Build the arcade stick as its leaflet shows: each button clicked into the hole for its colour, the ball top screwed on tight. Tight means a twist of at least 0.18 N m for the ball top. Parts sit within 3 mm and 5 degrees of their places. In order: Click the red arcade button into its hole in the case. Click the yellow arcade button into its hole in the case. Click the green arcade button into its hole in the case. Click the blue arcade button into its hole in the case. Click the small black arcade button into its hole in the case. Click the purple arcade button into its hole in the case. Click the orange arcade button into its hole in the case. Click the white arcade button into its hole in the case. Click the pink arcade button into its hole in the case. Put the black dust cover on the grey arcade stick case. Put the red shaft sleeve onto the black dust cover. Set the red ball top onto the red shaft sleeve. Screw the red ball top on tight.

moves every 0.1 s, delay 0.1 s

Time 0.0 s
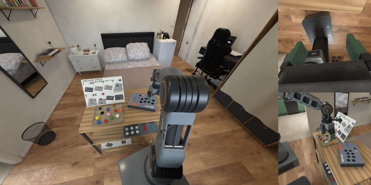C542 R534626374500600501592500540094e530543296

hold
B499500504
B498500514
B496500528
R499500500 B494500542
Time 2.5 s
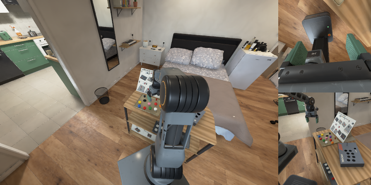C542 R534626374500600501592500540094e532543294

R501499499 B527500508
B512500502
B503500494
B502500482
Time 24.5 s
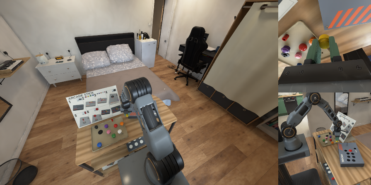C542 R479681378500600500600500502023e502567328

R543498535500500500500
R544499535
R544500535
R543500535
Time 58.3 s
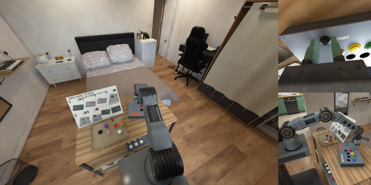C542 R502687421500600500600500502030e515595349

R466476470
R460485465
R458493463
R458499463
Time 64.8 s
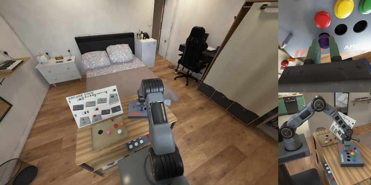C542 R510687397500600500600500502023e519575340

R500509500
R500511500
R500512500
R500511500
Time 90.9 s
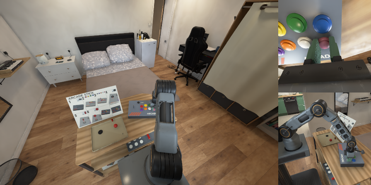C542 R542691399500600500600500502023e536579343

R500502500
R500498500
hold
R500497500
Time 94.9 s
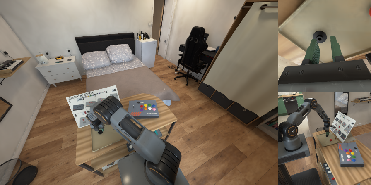C542 R419695346500600500600500502029e469586313

hold
hold
hold
hold
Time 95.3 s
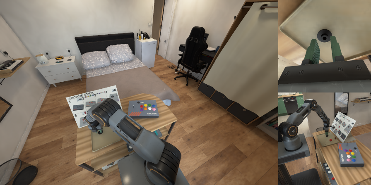C542 R418696345500600500600500502029e469587313

R500509501500500500496
R500517500
R501520500
R500515500
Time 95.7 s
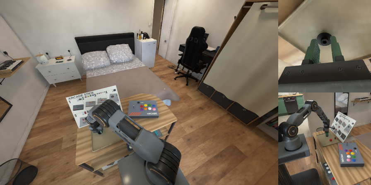C542 R418701345500600500600500502025e467591314

R500509500
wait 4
R500502500500500500476
hold
hold
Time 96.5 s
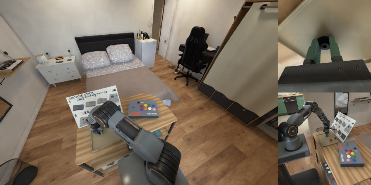C542 R418703345500600500600500502024e467592315

hold
hold
hold
R505499503
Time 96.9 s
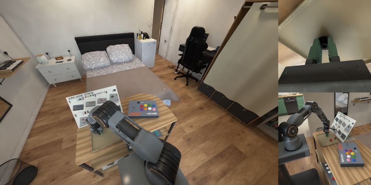C542 R417703345499600500600501502017e467592314

R513492509
R523485519
R533481527
R540480532
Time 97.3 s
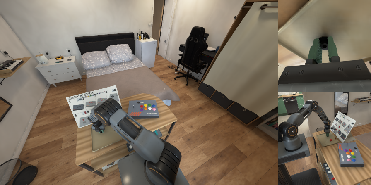C542 R424699351500600500600500502017e472586318

R542480534
R543482534
R543483534
R543483534
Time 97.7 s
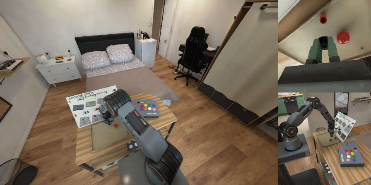C542 R440692363499600500600501502017e481580323

R543484535
R544485536
R543485535
R543485535
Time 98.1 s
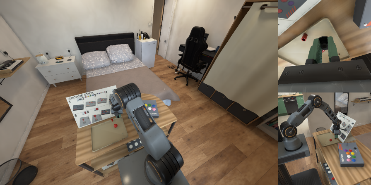C542 R461685379500600500600500502017e495574330

R543486535
R544487536
R544488535
R539492531500500500500
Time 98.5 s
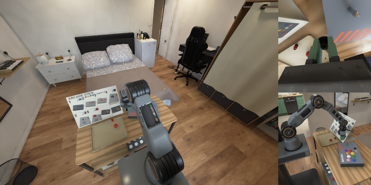C542 R479679394500600500600500502017e505574335

R530497525
R518500515
R508501507
hold
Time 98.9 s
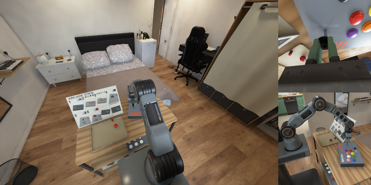C542 R490677403500600500600500502017e510576338

hold
hold
hold
R499503499
R499507499
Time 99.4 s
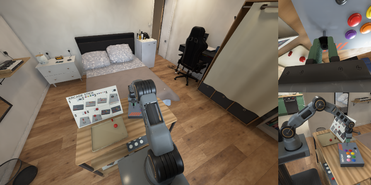C542 R490678403500600500600500502017e510577339

R499510499
R500510500
R500509500
R500508500
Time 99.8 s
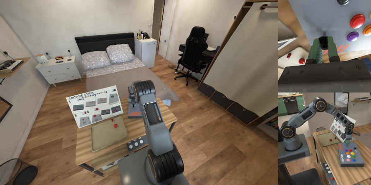C542 R490681403500600500600500502017e509578340

R500505500
hold
hold
R500507500
R500514500
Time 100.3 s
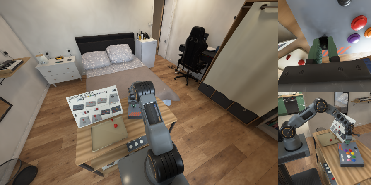C542 R490683403500600500600500502017e509580340

R500518500
R500516500
R500512500
R500508500
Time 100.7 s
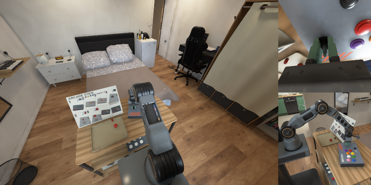C542 R490689403500600500600500502017e509584342

hold
hold
R500502500499500500510
R500502500500500500509
hold
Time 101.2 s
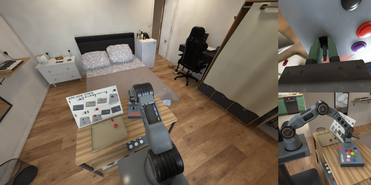C542 R490691403500600500600500502017e508585343

hold
hold
hold
R500495499
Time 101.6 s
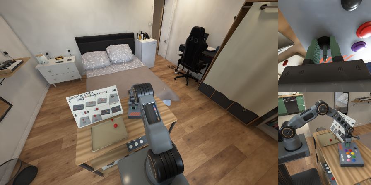C542 R490691403500600501600500502026e508585343

R500485499
R499470500
R497458499
R486463492
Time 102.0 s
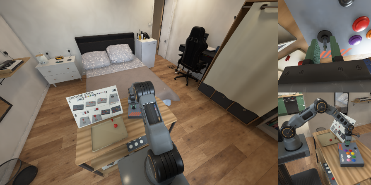C542 R489680402500600501600500502026e509578339

R470482482
R457502475
R454510474
R454513474
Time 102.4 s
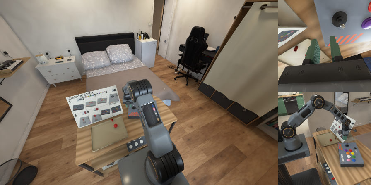C542 R474677394500600501600500502026e502574334

R455515474
R456517473
R456518474
R457519475
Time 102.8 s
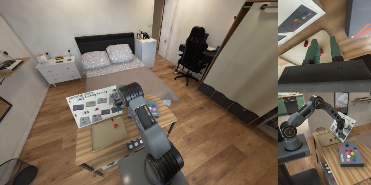C542 R455684383500600500600500502026e491578331

R457520476500500500500
R464520479
R473519484
R485514491
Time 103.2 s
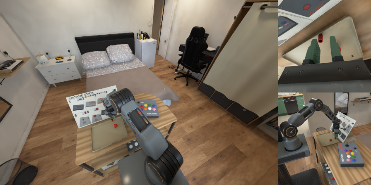C542 R441692375500600500600500502026e483584328

R494506496
hold
hold
hold
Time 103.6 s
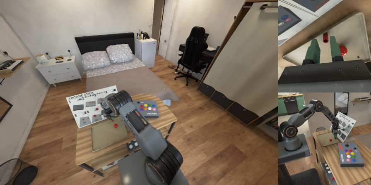C542 R438694373500600500600500502026e480587328

hold
R501508499
R502515499
R502517499
R501513500
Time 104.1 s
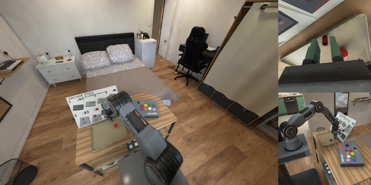C542 R439699373500600500600500502026e480590329

R500508499
hold
R500500500
hold
hold
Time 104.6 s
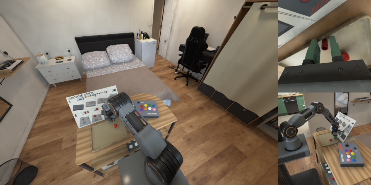C542 R439701373500600500600500502026e479591329

hold
R500500500500500500473
hold
hold
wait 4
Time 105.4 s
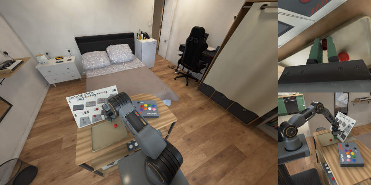C542 R439701373500600500600500502013e479591329

hold
R504496502
R510489506
R520482512
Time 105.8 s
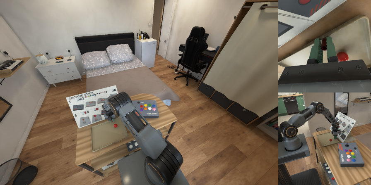C542 R441699374500600500600500502013e481589329

R530477518
R537476522
R540476524
R541478524
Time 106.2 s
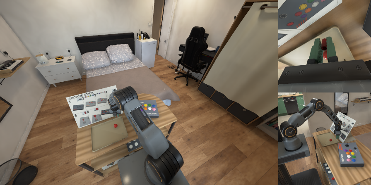C542 R455689382500600500600500502013e490581332

R541478524
R542479525
R542480525
R542481525
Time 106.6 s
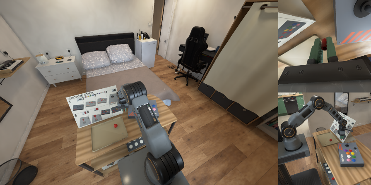C542 R470681391500600500600500502013e498577334

R542483525
R538488522
R529494517
R517499510
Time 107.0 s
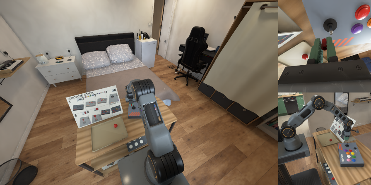C542 R487675401500600500600500502013e508574336

R507501505
hold
R500500500
hold
hold
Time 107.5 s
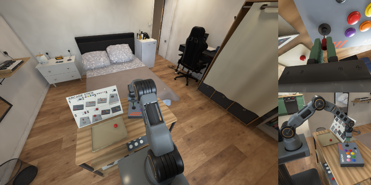C542 R490675403500600500600500502013e510575338

R500503500
R500506500
R500509500
R500510500
R500509500
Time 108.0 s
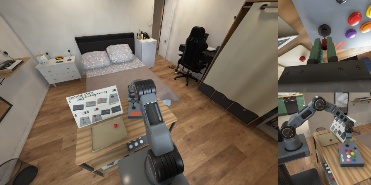C542 R490678403500600500600500502013e510577339

R500508500
R500505500
hold
hold
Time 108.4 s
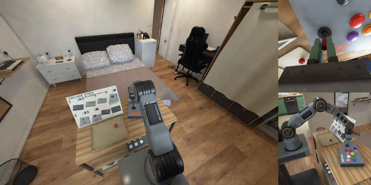C542 R490681403500600500600500502013e509578339

R500508500
R500515500
R500516500
R500509500
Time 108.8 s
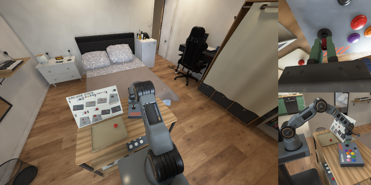C542 R490684403500600500600500502013e509580341

R500504500
hold
hold
R500502500499500500533
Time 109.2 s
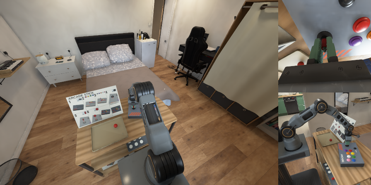C542 R490686403500600501600500502013e509581341

hold
hold
hold
hold
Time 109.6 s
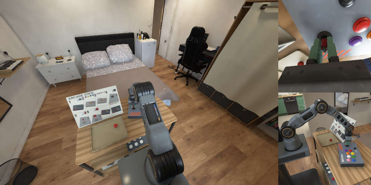C542 R490687403500600500600500502024e509582342

R500499500
hold
hold
R499494499
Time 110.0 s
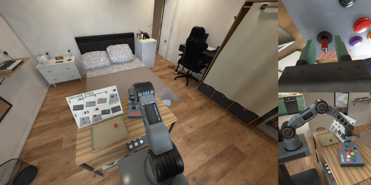C542 R490687403500600500600500502046e509582341

R498482497
R491473490
R479470478
R469478467
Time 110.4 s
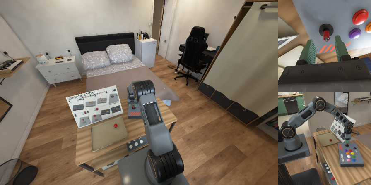C542 R486677398500600500600500502046e507574336

R464491461
R463503459500500500500
R463511459
R464515459
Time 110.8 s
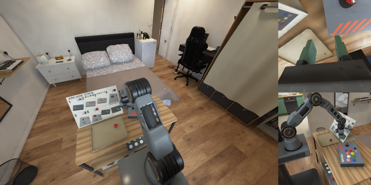C542 R472676384500600500600500502046e502569330

R464519460
R464522461
R466525462
R471525468
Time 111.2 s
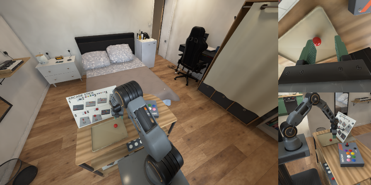C542 R455686365500600500600500502046e490571323

R479522477
R488515487
R495507494
R499502499
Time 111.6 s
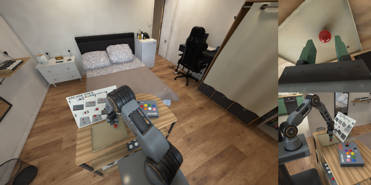C542 R449692358500600500600500502046e484575322

hold
hold
hold
R501510500
R502519500
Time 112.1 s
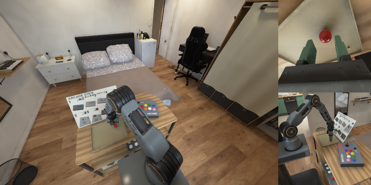C542 R449693358500600500600500502046e484576323

R502522500
R501517500
R500510500
hold
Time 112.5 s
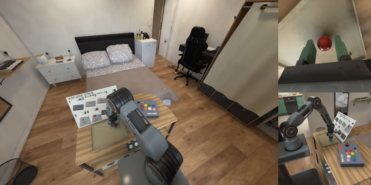C542 R450700358500600500600500502046e482580325

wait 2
R500500500500500500460
R500500500500500500460
R500500500500500500460
hold
